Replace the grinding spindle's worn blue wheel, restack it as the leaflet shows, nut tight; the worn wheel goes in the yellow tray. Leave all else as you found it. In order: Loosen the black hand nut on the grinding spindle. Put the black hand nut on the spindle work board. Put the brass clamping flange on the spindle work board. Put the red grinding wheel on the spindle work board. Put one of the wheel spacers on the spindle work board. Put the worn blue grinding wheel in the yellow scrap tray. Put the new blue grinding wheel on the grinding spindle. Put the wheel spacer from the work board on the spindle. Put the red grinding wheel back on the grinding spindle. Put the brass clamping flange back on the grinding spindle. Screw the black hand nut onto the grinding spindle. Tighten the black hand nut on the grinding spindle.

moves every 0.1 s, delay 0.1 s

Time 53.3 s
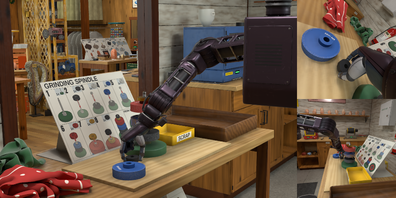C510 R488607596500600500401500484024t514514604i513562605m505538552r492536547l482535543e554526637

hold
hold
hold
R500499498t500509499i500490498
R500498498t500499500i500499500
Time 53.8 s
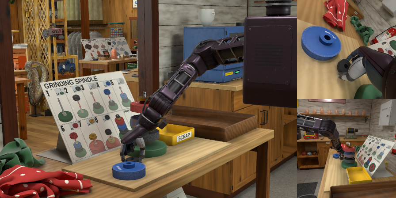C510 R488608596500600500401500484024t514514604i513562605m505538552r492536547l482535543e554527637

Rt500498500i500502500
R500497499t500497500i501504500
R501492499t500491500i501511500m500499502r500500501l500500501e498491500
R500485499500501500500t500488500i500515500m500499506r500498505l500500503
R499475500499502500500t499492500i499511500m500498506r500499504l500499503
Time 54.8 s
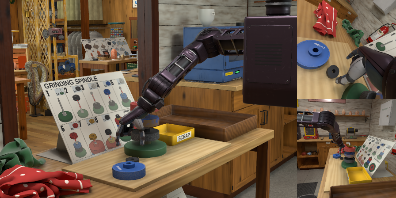C510 R486591599498600494400497495044t513501605i513578605m505537561r492533554l482533548e557516640

R490450516491518503500r500500501
R491450516491518503500l500500501
R493454517491517503500
R496456519491517504500
R503463522491517504500e521486509
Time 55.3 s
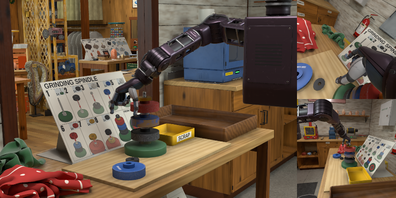C510 R481568607489598481403494524044t513501605i513578605m505537562r492533555l482533550e563504644

R509470524491517503500
R517477527491517503500
R523483530491518503500
R530491533491518503500
R534496535491517503500e546506514
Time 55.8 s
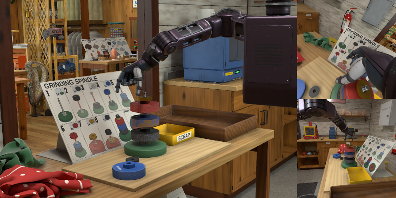C510 R486554619477593472414495551044t513501605i513578605m505537562r492533555l482533550e576501649

R536500534492516503500e546506511
R534500531493515503500
R527500524494512502500
R518500517496508501500
R509500508498504501500
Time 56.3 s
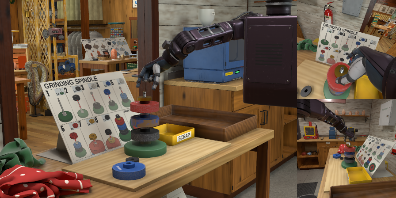C510 R501553635464588467431499572044t513501605i513578605m505537562r492533555l482533550e596504655

R503500502499502500500
hold
hold
hold
R496509495t500502500i500497500
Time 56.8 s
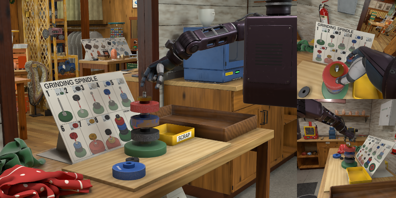C510 R503553638463587467434500575044t513501605i513578605m505537562r492533555l482533550e599505655

R492518491t500508501i500492501m500500499r500501499l501500499
R489524488t500503500i500498500m500500501r500501500l501500500
R489521489t500507500i500493500m500500499r500500499l500500499
R493514492t500499500i500500499m500500501r500500501l500499501
R497507496t500506500i500493500m500500498r500500499l500500499
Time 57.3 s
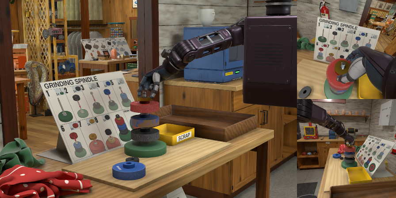C510 R499561634463587466434501575034t513507605i513571606m505537562r492534555l482533549e594508655

Rt500507500i500496500m500500501r500500501l500500501
R501501499i500495500
Rt500499500m500500501
Rt500504499i501491499m500500498r500500498l500500499
Rt500510499i501486498m500500497l501500498
Rt500513498i501485498r500500497
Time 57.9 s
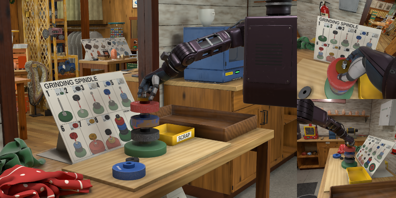C510 R499562634463587467434500575029t513510605i513567605m505537562r492534555l482533550e593510655

Rt500515498i501483497m500500497l501500498
R500496498t501516497r500500498l500500498
R500490498i502483497m500500497r500500498l500500498
R501478498r500500498l500500498
R501466499m500500497r500500498e506481499
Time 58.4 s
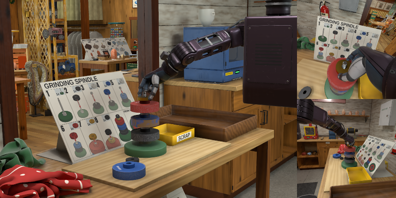C510 R499561634463587467434501575027t513512604i512566605m505537557r492534552l482533547e593509655

R511464504e515481499
R527474512500501500500t501515498m500500498r500500498l500501498
R543490519500502500500
R552503523m500501498r500501498
R550518518500502500500
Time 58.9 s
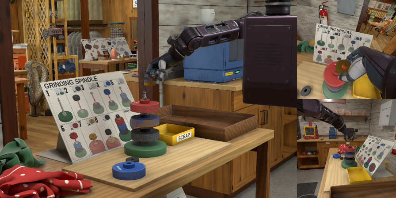C510 R507550638462587467435500576027t513511604i513566605m505537554r492534549l482534544e604504655

R542532509500502500500
R530545497500503500500
R519553488
R512556482500502499500r499501499l500501499
R508557480500502499500e489516503
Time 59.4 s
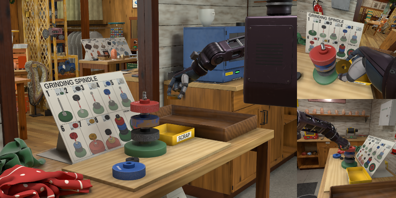C510 R525565642461586469437500578028t512511604i513566605m505538553r492534548l482534544e622513653

R508558480e484520502
R507557480500502500500e483523502
R507553482500502500500e483526500
R506548485e484525499
R504540490e487522498
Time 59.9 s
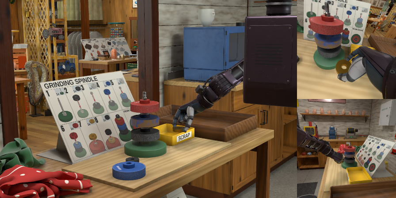C510 R529593633460587469440501580028t512511604i513566605m505538553r491535547l482535543e614524654

R502532495e489517498
R500524498
R500517499
R500509499
R500503499
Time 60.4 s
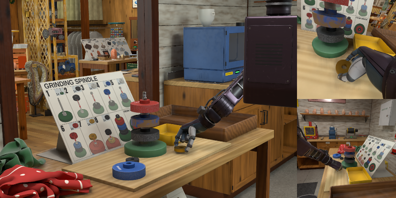C510 R530608631460587470440501580028t512511604i513566605m505538553r491535547l482535543e609532653

R500501499
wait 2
R500501499501501500500t501508499i501492499
R500500499t499500500i499500500
Rt500498500i500502500
R499498499t500496500i500504500
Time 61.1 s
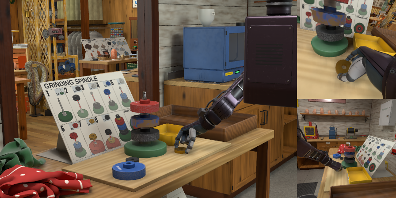C510 R530609631460587471441500581029t513511604i513567605m505538553r491535547l482535543e609532653

R499493499t500490500i501510500m500499502r500500501l500500501
R499485500i500510500m500499506r500498503l500500503
R498475502t500495500i500506500m500499507r500499505l501498503
R495466505500499500500t500506500i500496500m500500507r500499507l501498506
R489459512t500506500i500495500m500500505
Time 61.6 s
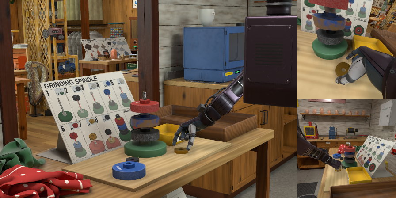C510 R530604631460587471441500581043t513501604i513577605m505536558r491534550l482535545e610530653

R483454519500498500500t500505500i500496500e506473503
R479452523500497500500t500501500e503471503
R478451524500497500500t500506500i500494500m500500499e500473502
R479451524500497500500t500501500i500497500m500500499e499474502
R479451522t500507500i500492500m500500498r500500499l500500499
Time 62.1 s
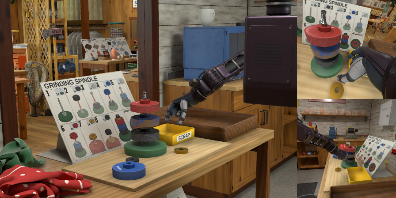C510 R523583640461587469438500578033t513508604i513571606m505536562r491534555l482533550e613518655

R476451516500498500500t500498500i500501500m500500501r500500501l500499500
R473454507500497500500
R469461491500497500500r500500501l500500501
R469471477500497500500e471483500
R475482473e472486499
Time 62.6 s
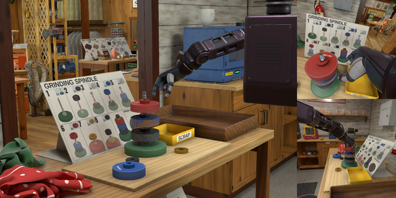C510 R511561646462587467435500576031t513509604i513569606m505536563r491533556l482532550e607507655

R483488479
R492494488
R497497494
hold
hold
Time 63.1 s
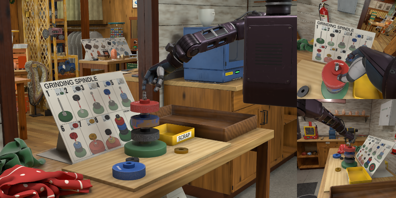C510 R503555638463587467434500575032t513508604i513570605m505536563r491533556l482533550e599503655

R495510495t500502500i500499500
R491519491t500508500i500494500m500500499r500500499l500500499
R489524489t500502500i500499500
R490521490
R494514493l501500500
